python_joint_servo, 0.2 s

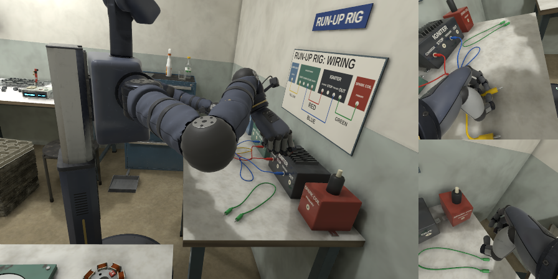R joints 93 87 -76 135 -117 112 -59, 401 -430 219, 25 5 -97, 18 -98 0, 11, tips 17 28 106, 17 66 107, 6 43 74, -10 40 66, -21 39 59. L joints 65 29 -80 95 98 -58 -16, 437 -20 14, -35 -8 -93, -21 98 0, 0, tips 18 -35 106, 20 -56 108, 6 -44 68, -10 -40 60, -21 -40 54. Torso joints 676. Base. Camera -77 -876 494, 46 80 -38, 89 -45 11
right.servo_j([1.631, 1.519, -1.323, 2.349, -2.049, 1.958, -1.025])
right.gripper.move(0.011)
right.move_thumb(0.017, 0.028, 0.106)
right.move_index(0.017, 0.066, 0.107)
right.move_middle(0.006, 0.043, 0.074)
right.move_ring(-0.010, 0.040, 0.066)
right.move_little(-0.021, 0.039, 0.059)
left.servo_j([1.135, 0.511, -1.399, 1.651, 1.711, -1.012, -0.280])
left.gripper.move(0.000)
left.move_thumb(0.018, -0.035, 0.106)
left.move_index(0.020, -0.056, 0.108)
left.move_middle(0.006, -0.044, 0.068)
left.move_ring(-0.010, -0.040, 0.060)
left.move_little(-0.021, -0.040, 0.054)
torso.move(0.676)
base.move(0.000, 0.000, 0.000)

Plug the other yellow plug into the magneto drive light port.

right.move_thumb(0.017, 0.029, 0.106)
right.move_middle(0.006, 0.044, 0.074)
right.move_ring(-0.010, 0.040, 0.065)
left.servo_j([1.162, 0.516, -1.382, 1.674, 1.722, -1.036, -0.250])
left.move_thumb(0.018, -0.040, 0.104)
left.move_index(0.020, -0.050, 0.105)
left.move_middle(0.006, -0.044, 0.065)
left.move_ring(-0.010, -0.040, 0.058)
left.move_little(-0.021, -0.040, 0.053)
